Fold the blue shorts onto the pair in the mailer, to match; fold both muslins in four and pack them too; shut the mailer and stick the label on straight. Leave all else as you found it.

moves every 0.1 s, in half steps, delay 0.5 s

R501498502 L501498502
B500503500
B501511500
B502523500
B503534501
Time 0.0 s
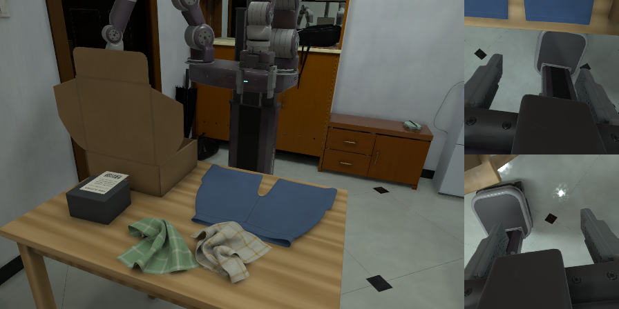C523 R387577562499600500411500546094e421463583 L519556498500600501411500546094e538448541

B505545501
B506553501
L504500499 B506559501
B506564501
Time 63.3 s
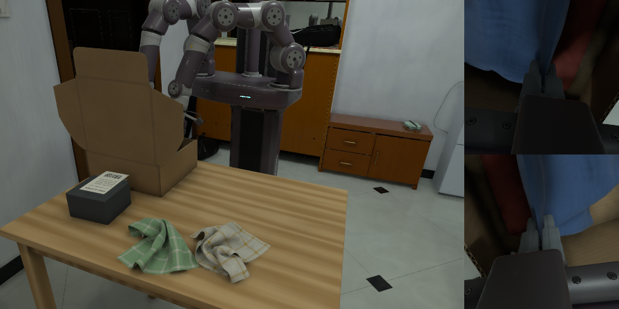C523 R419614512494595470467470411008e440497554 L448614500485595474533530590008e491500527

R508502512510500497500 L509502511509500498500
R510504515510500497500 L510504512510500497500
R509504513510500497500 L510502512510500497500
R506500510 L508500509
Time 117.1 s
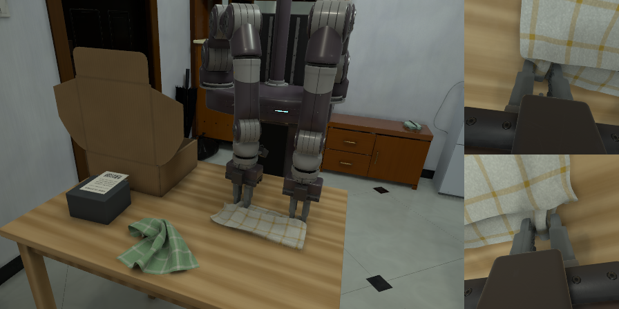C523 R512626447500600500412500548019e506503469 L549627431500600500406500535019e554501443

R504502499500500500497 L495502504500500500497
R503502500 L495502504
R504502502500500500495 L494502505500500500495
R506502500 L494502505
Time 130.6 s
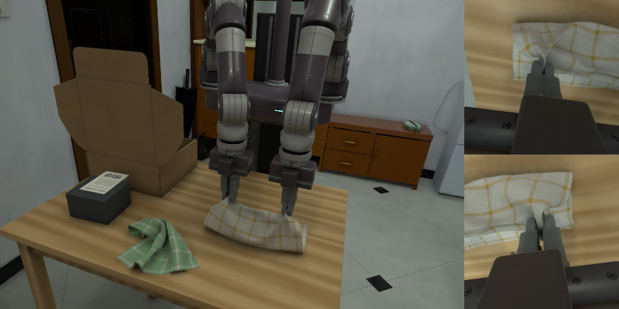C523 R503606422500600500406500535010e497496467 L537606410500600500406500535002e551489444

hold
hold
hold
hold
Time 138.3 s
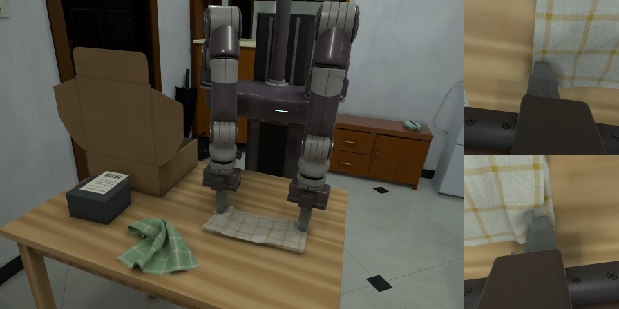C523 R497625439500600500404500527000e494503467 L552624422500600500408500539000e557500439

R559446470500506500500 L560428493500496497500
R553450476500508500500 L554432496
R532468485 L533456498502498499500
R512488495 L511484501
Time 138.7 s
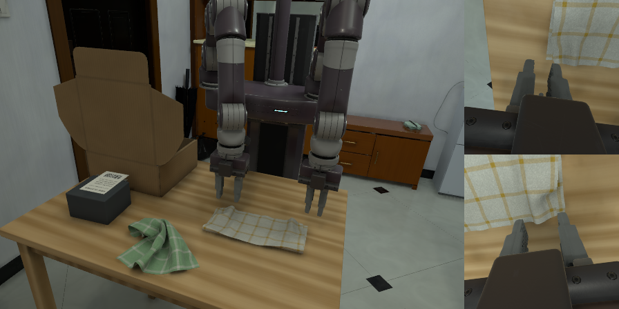C523 R503613435500600500405500530040e497496470 L558611421499600500407499537020e562489443

hold
hold
hold
hold
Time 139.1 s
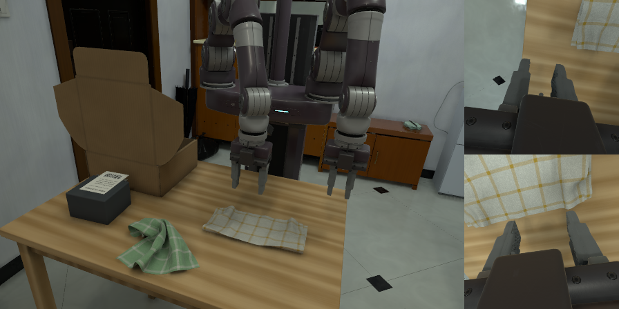C523 R516601429499600500406499535060e504491473 L571596420499600500406499535030e572477451

L501496504
hold
hold
hold
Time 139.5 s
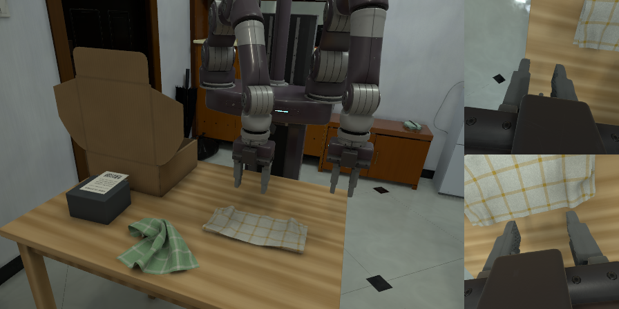C523 R516601429499600500406499535060e504491472 L571596419500600500406500535030e573477450

R505524490500498500500
R510550478500496500500
R512562471500496500500
R512560471499496498500
R512560471499494498500
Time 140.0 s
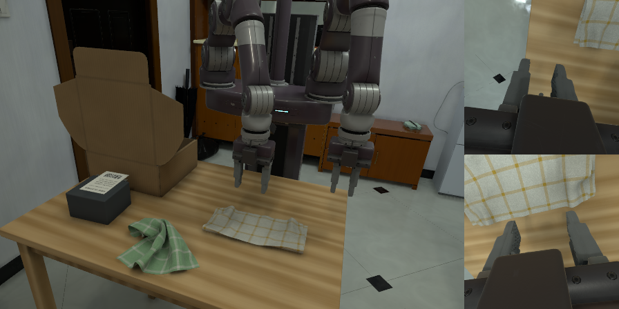C523 R516601429499600500406500535060e504491472 L571596419500600500406500535030e573477451

R512558474499494498500
R508542485
R503524495
R500516500
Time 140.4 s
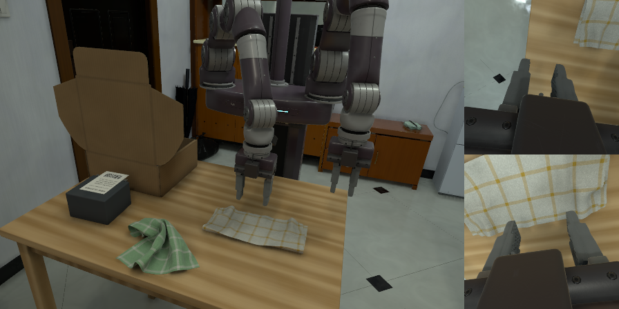C523 R518612424499600501406499533060e507503466 L571596419500600500406500535030e573477451

R500514503
R500516503
R498514501
R498508501
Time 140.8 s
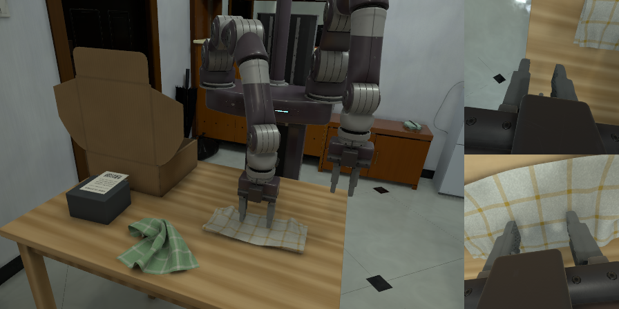C523 R520622419500600501405500530060e508513463 L571596419500600500406500535030e573477451

hold
hold
R498504504501500502495
hold
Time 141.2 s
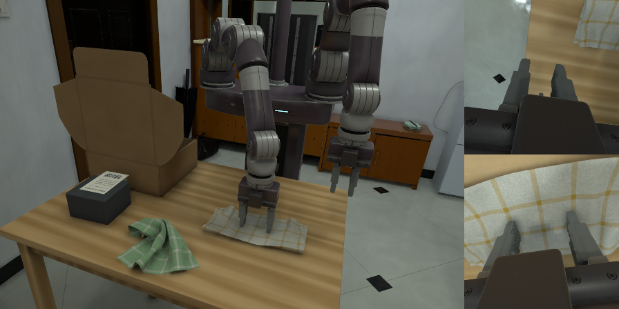C523 R520626419500600501405500530060e508516463 L571596420500600500406500535030e573477451

R498504504
hold
R498504504500500500495
hold
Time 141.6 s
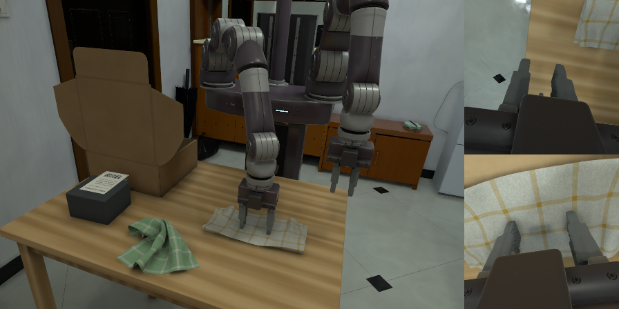C523 R520626419500600500405500530060e508516463 L571596420500600500406500535030e573477451

hold
hold
R498504504501500502494
hold
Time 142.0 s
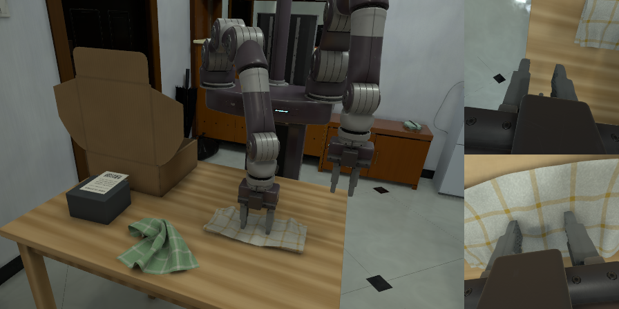C523 R521626419500600500405500530051e508516463 L571596420500600500406500535030e573477451

hold
R498504504500500500495
hold
hold
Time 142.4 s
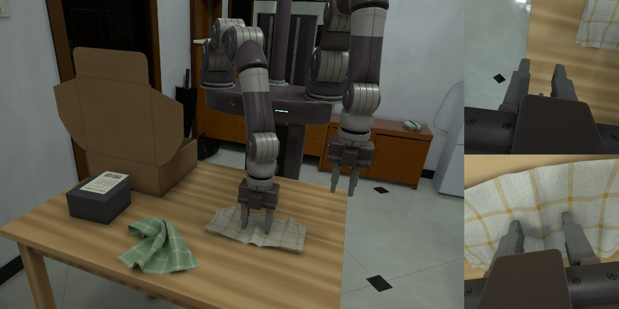C523 R521626419500600500405500530045e508516463 L571596420500600500406500535030e573477451

R497504505501500502495
hold
hold
R498504504500500500494
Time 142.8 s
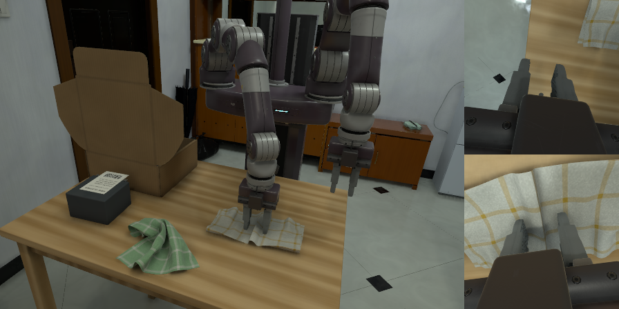C523 R521626419500600499404500530040e508516463 L571596420500600500406500535030e573477451

hold
hold
R498504504501500502495
hold
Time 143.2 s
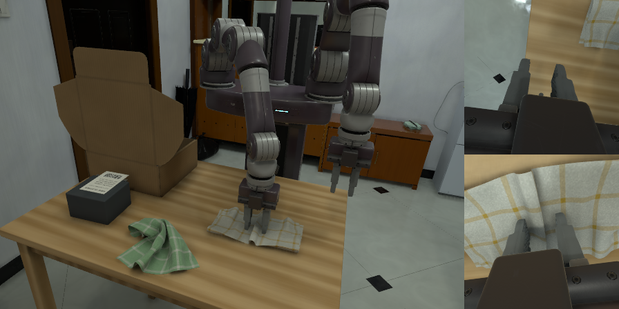C523 R521626419500600500404500530035e508516463 L571596420500600500406500535030e573477451

hold
hold
R498504504500500500494
hold
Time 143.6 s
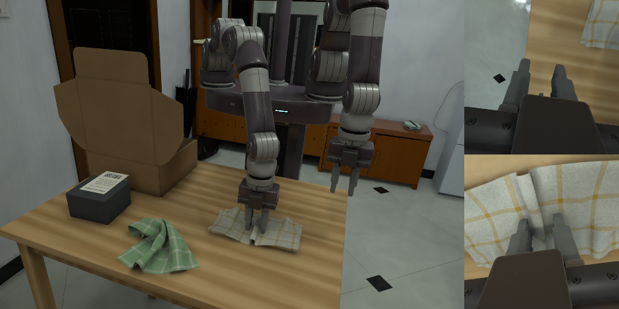C523 R521626419500600499405500530025e508516463 L571596420500600500406500535030e573477451

hold
hold
R497504505502500499495
hold
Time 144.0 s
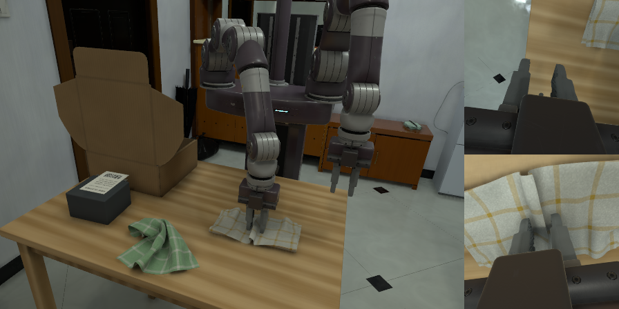C523 R521626419500600500405500530019e508516463 L571596420500600500406500535030e573477451

R498504504
hold
R498504504501500502495
hold
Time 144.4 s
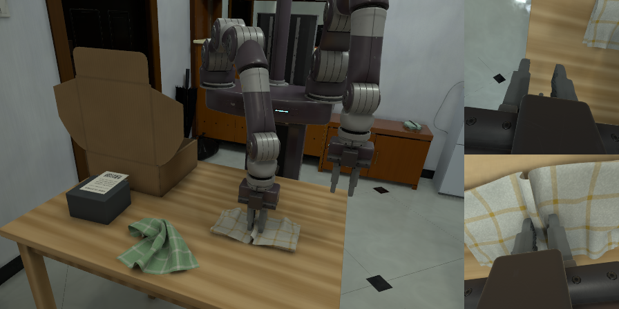C523 R521626419500600499405500530019e508516463 L571596420500600500406500535030e573477451

hold
hold
R498504504500500500494
R498504504500500500494
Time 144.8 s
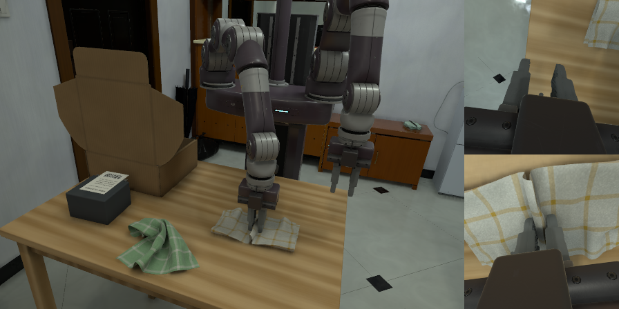C523 R521626419500600500405500530015e508516463 L571596420500600500406500535030e573477451

hold
hold
hold
hold
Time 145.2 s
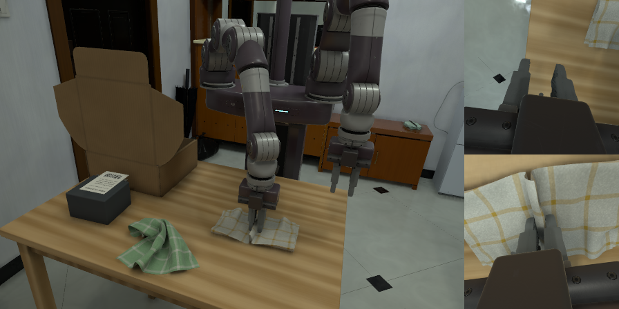C523 R521626419500600500405500530008e508516463 L571596420500600500406500535030e573477451

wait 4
R498478507
R499452508
R500436506
R501434507
R501432507
R499434508
R496442517
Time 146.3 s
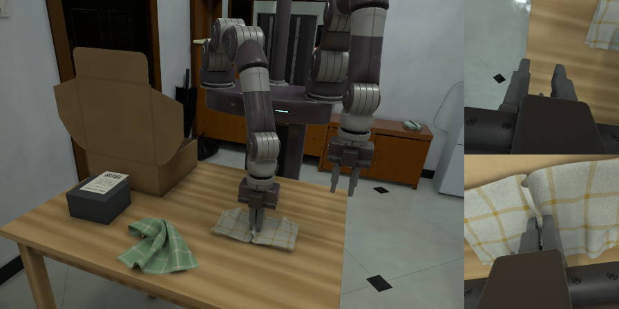C523 R520623419500600500405500530007e508512464 L571596419500600501406500535030e573477451

R489448528500502500500
R486452533
R486452536503502500500
R486452536503504500500
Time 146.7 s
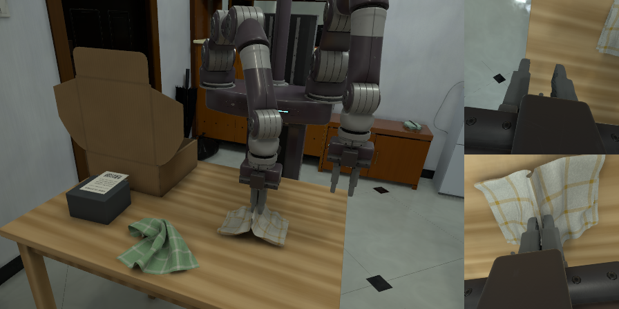C523 R521609420500600500404500530007e507501467 L571596420500600501406500535030e573477451

R485452534
R485452534500502500500
R487452535500502500500
R487452535
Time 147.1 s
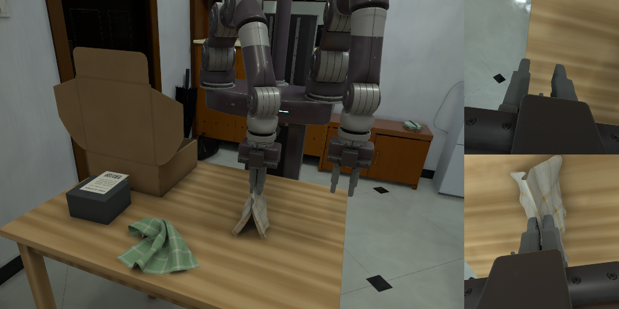C523 R519599426500600499405500530007e505490473 L571596419500600501406500535030e573477451

R488456532501502502500
R491472521
R495488510
hold
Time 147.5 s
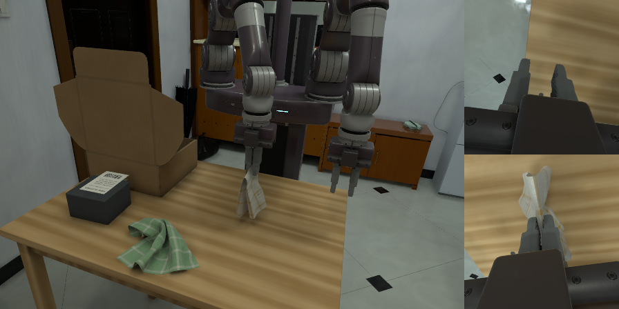C523 R516589433500600499405500532007e503480481 L571596419500600501406500535030e573477451

hold
hold
hold
hold
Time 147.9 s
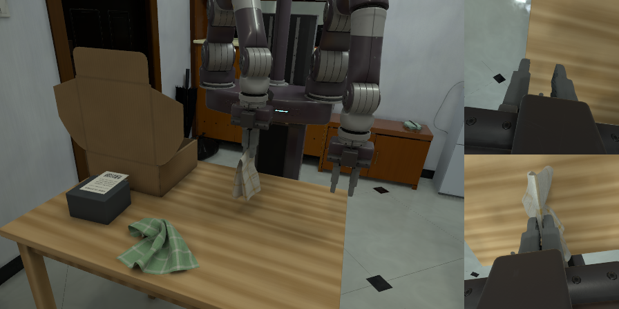C523 R514581438500600500406500533007e501475485 L571596420500600500406500535030e573477451

hold
hold
hold
hold
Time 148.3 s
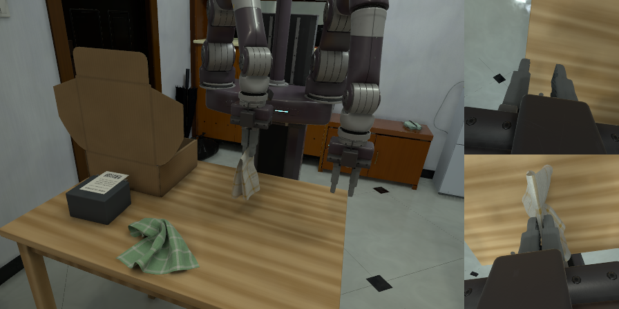C523 R514581438500600500406500533007e501475485 L571596419500600500406500535030e573477451

hold
hold
R485486523
R471476546
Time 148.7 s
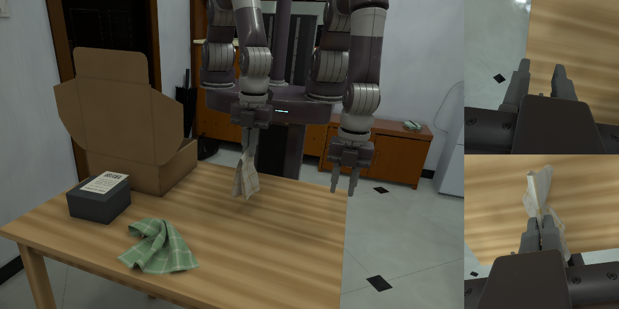C523 R514581438500600500406500533007e501475485 L571596419500600500406500535030e573477451

R463470555500502500500
R463470558
R464470557
R465470554
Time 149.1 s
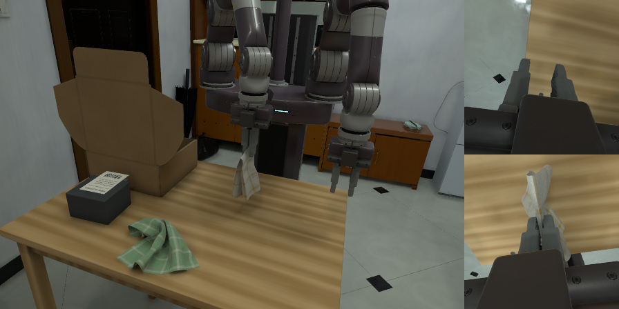C523 R514581438500600500406500533007e501473487 L571596419500600500406500535030e573477451

R465470554
R464470557
R464472557502502499500
R460474555
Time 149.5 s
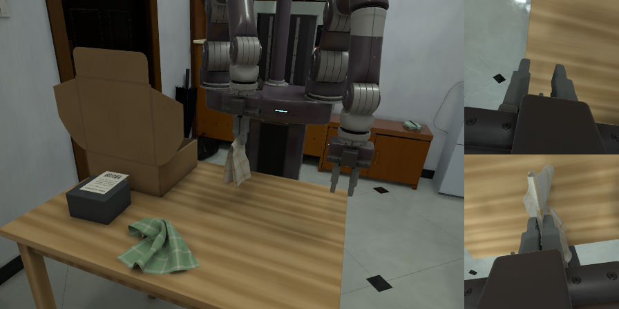C523 R506575449500600499406500534007e496466497 L571596420500600501406500535030e573477451

R448482547
R435490540
R428496538
R428496538
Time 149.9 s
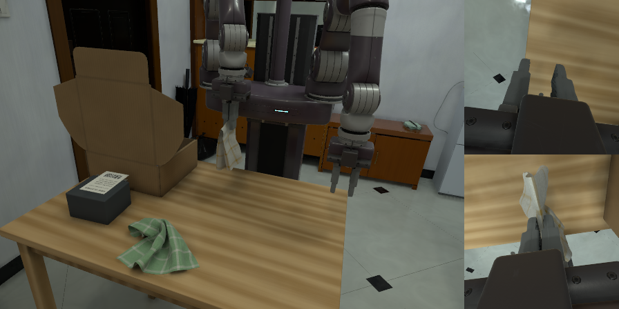C523 R500570459500600499406500534007e492461506 L571596419500600501406500535030e573477451

R428496536
R428496536
R428498536e482490507 Le501500502
R428498536
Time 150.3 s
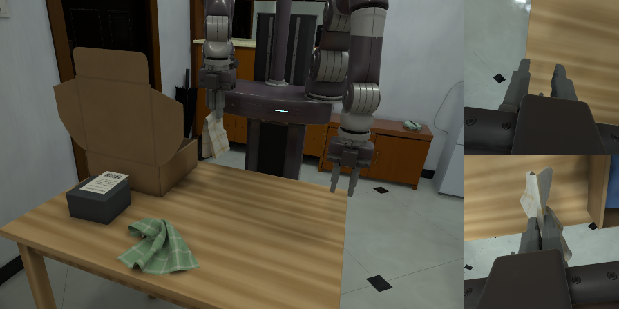C523 R487566470501600499406501535007e487457517 L571596420500600501406500535030e573477451

R428496536
R428498536
R426504534
R424512531
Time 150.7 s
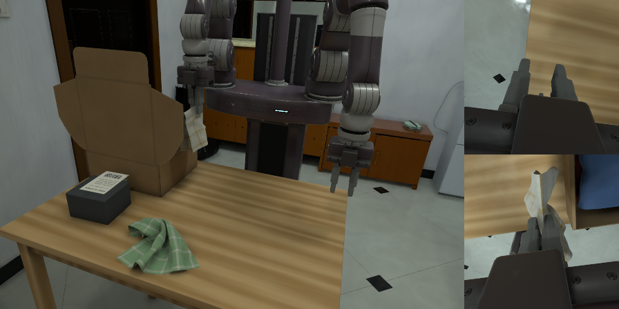C523 R472565477501600500406501535007e483456521 L571596420500600501406500535030e573477451

R425514530
R425514530
R425516530
R425516530
